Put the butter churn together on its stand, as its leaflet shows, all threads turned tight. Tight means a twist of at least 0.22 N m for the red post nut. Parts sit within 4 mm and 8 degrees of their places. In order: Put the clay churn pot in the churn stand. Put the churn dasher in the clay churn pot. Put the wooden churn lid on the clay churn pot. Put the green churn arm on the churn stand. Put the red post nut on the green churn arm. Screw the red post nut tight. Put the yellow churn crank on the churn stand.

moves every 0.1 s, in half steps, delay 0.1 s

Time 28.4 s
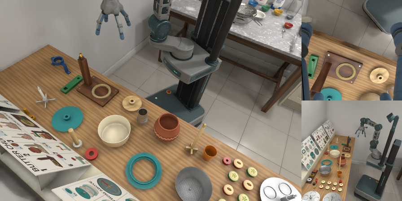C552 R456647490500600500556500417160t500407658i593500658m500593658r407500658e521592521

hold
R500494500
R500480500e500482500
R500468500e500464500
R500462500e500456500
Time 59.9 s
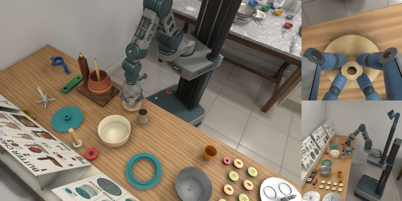C552 R485718422500600500498500400031t500475657i525500657m500526657r475500656e510593454

R500466500
R500438500
R499412502
R497390501t500507498i489500496m500490496r509500497
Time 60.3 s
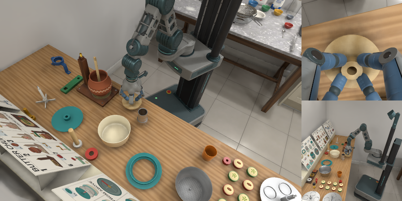C552 R485709422499600500498500400031t500475657i525500657m500526657r475500656e516589462

R495378502t500508497i488500495m500488495r510500496
R487374505i487500495r511500496
R478374509
R464376514501498498500i488500495m500488495
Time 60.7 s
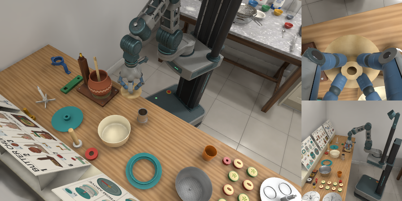C552 R483683423499600500498500400030t500476657i525500657m500525657r475500657e525584474

R455380518
R442388523
R431396527
R421404530501498498500
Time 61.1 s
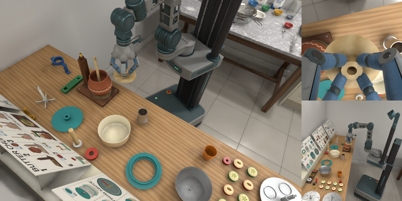C552 R473658427500600500499500400030t500476657i525500657m500525657r475500657e522584478

R412412535501496498500
R404424538500496500500
R401436539
R408458538500498500500
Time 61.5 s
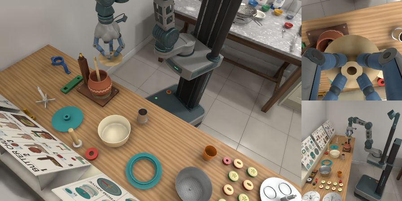C552 R454640434500600500502500400030t500476657i525500657m500525657r475500657e509587477

R418484531
R439518524502498501500
R464544514
R486546506
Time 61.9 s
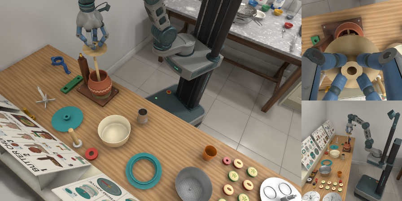C552 R439639440501600501503500400030t500476657i525500657m500525657r475500657e499590476

R496532503e509496500
R499514502
hold
R500500500
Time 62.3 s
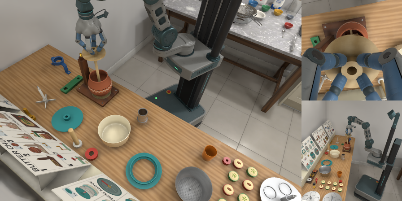C552 R438645441500600500503500400030t500476657i525500657m500525657r475500657e500590476

hold
hold
hold
R500502500
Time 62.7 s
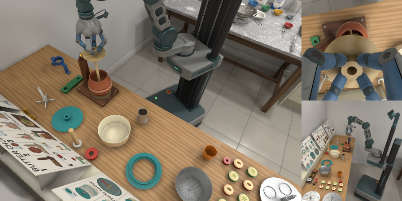C552 R438645441500600500503500400030t500476657i525500657m500525657r475500657e500590476

R500506500
R500510500
R500510500
R499510502
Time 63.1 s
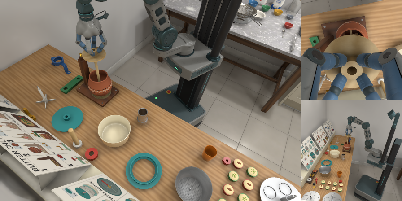C552 R438647441500600500503500400030t500476657i525500657m500525657r475500657e500590476

R500510500
R500510500
R500508500
R500508500
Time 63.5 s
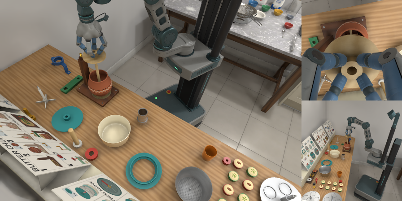C552 R438649441500600500503500400030t500476657i525500657m500525657r475500657e501590476

R500510500
R500510500
R502510501
R502510501
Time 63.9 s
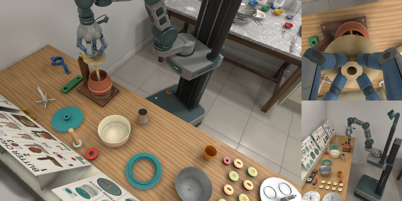C552 R438652441500600501503501400030t500476657i525500657m500525657r475500657e501590476

R500510500
R500510500
R500510500
hold
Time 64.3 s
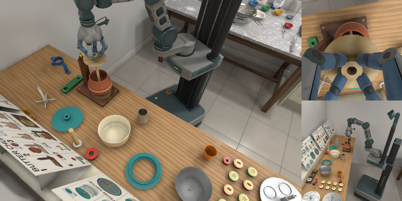C552 R438654441500600501503501400030t500476657i525500657m500525657r475500657e501590476

hold
hold
R500514500
R500532500
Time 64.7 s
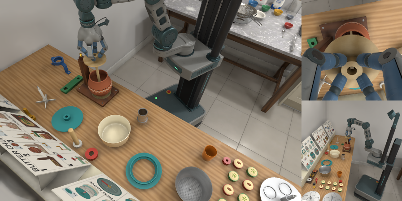C552 R438655441500600500503500400030t500476657i525500657m500525657r475500657e501590476

R500556500
R500572500
R502576501
R500570500
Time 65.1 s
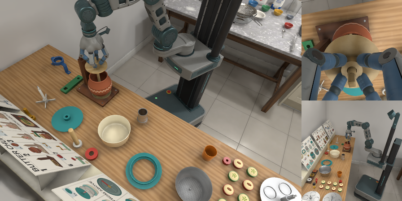C552 R438669441500600501503501400030t500476657i525500657m500525657r475500657e500590475

R500558500
R500544500
R502530501
R502520501
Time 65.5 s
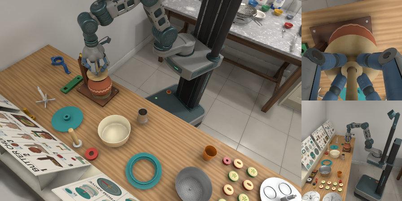C552 R438680441500600501503501400030t500476657i525500657m500525657r475500657e498592474

R500510500
hold
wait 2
Rt500504499i494500498m499494498r505500498
Rt500500501i500500501m500501500r499500500
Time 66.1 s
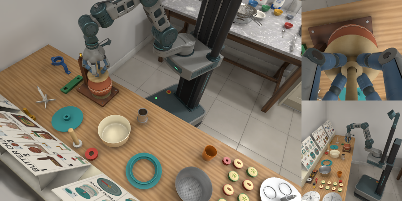C552 R438681441500600501503501400031t500476657i525500657m500525657r475500657e497592474

Rt500498500i502500500m500502500r498500500
Rt500496500i504500500m500504500r496500500
Rt500495499i504500499m500504500r496500500
Rm500503500
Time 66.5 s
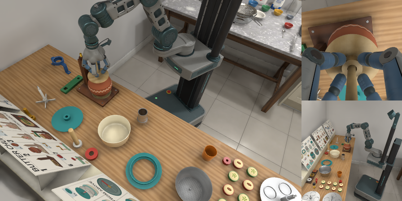C552 R438681441500600501503501400038t500472657i528500657m500529657r472500657e497592474

Rt500497500i503500500m500502500r497500500
Rm500502500
R500494500t500497500i503500500m500503500r497500500
R500482500
R500460500t500498500
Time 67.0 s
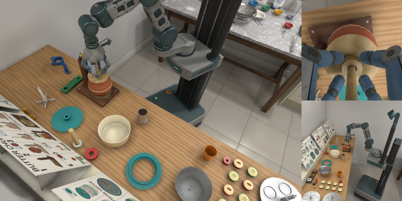C552 R438680441500600501503501400045t500468657i532500657m500532657r468500657e498591474

R502436501
R502418501
R500406500
R500412500t500491500i509500500m500509500r491500500
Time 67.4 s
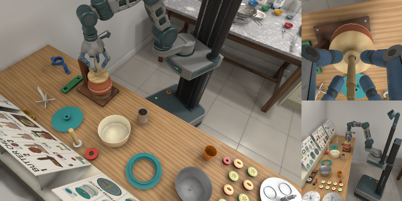C552 R438665441500600500503500400047t500467657i533500657m500533657r467500657e501590476

R500426500
R500446500t500493500
R500464500
R499480502
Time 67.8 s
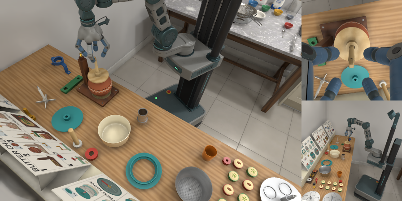C552 R438651441500600500503500400064t500458657i541500657m500541657r459500657e501589476

R499492502
hold
hold
B500500499
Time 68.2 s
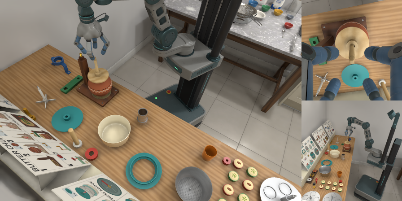C552 R438649441500600500503500400065t500458657i542500657m500542657r458500657e501590476

B500500490
B500500474
R496500503 B500500456
B500500444
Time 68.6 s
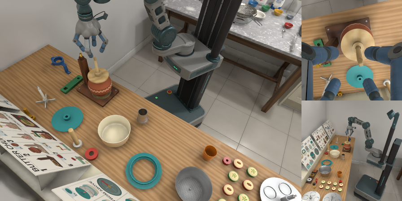C552 R433649451500600501496501400065t500458657i542500657m500542657r458500657e498590481

B500500437
B500500437
B500500443
B500500455
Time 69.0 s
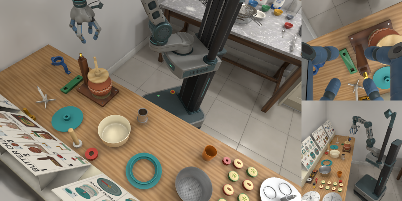C552 R422649478500600500477500403065t500458657i542500657m500542657r458500657e492590496

B500500471
B501500488
R502500496 B508500499
B521500501
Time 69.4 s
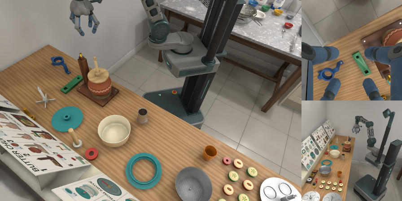C552 R420649486500600500472500404065t500458657i542500657m500542657r458500657e489590500

B535500500
B547500499
B554500499
B557500499
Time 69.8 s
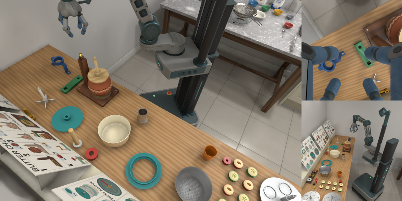C552 R404649482500600500472500404065t500458657i542500657m500542657r458500657e477590496

B557500499
B552500499
B542500499
B529500499
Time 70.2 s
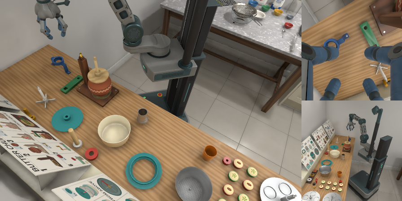C552 R379650475501600501472501404065t500458657i542500657m500542657r458500657e449590488

B514500500
hold
R504496500499500502500
hold
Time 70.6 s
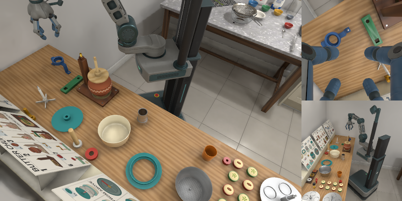C552 R376649474500600500472500404065t500458657i542500657m500542657r458500657e446590488

hold
hold
hold
R503514495500506500500t500491500i509500500m500509500r491500500
R505530489500516500500t500490500i510500500
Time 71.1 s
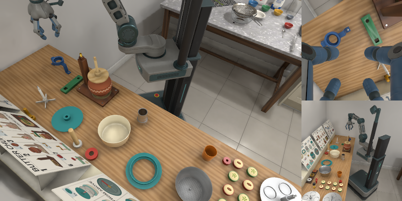C552 R376649474500600500471500404065t500458657i542500657m500542657r458500657e447589487

R511546481500532500500t500492500r492500500
R514560476500548500500
R516568472500562500500
R517572470500568500500
